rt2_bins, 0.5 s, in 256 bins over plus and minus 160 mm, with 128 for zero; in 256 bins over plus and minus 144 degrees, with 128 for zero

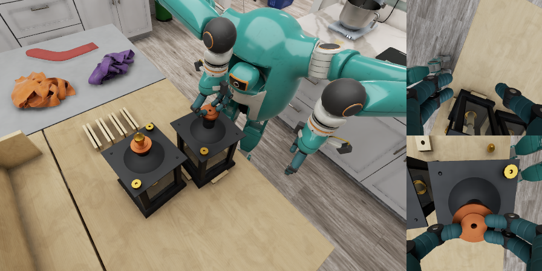R 421 5 292, 1 1 -100, -94 35 0, 26, tips 0 -24 130, 12 20 130, -12 19 131. L 422 277 267, 0 0 -100, 100 0 0, 59, tips 0 38 145, 12 -38 147, -12 -37 147. Base. Camera 827 197 770, -53 -27 -80, -53 85 7

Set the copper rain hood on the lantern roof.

0 128 128 109 128 128 128 232 128 128 128 128 128 128 128 128 128 128 128 128 128 128 128 135 128 128 128 128 128 128 128 128 128 128 128 128
